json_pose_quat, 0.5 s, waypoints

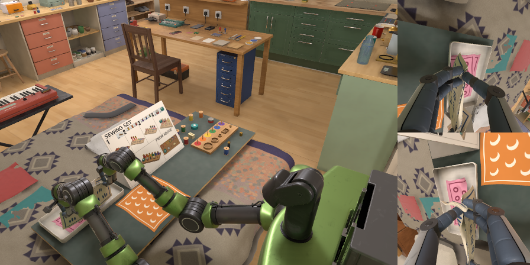R 859 -80 161, 36 -1 -93, -93 2 -36, 0, tips 0 -7 145, 12 7 147, -12 7 147. L 863 120 159, 36 0 -93, 93 4 36, 0, tips 0 5 145, 12 -9 146, -12 -8 146. Base. Camera -5 462 1042, 47 -68 -56, -83 -56 -1
{"right": {"position": [0.859, -0.080, 0.161], "rotation": [0.129, -0.689, 0.701, -0.131], "gripper": 0.000, "thumb": [0.000, -0.007, 0.145], "index": [0.012, 0.007, 0.147], "middle": [-0.012, 0.007, 0.147]}, "left": {"position": [0.863, 0.120, 0.159], "rotation": [0.134, 0.682, 0.708, 0.128], "gripper": 0.000, "thumb": [0.000, 0.005, 0.145], "index": [0.012, -0.009, 0.146], "middle": [-0.012, -0.008, 0.146]}, "base": [0.000, 0.000, 0.000]}

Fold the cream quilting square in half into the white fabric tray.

{"right": {"position": [0.915, -0.090, 0.157], "rotation": [0.197, -0.673, 0.686, -0.196], "thumb": [0.000, 0.016, 0.131], "index": [0.012, -0.014, 0.136], "middle": [-0.012, -0.013, 0.136]}, "left": {"position": [0.918, 0.110, 0.156], "rotation": [0.200, 0.673, 0.685, 0.195], "thumb": [0.000, -0.019, 0.130], "index": [0.012, 0.009, 0.137], "middle": [-0.012, 0.010, 0.137]}}
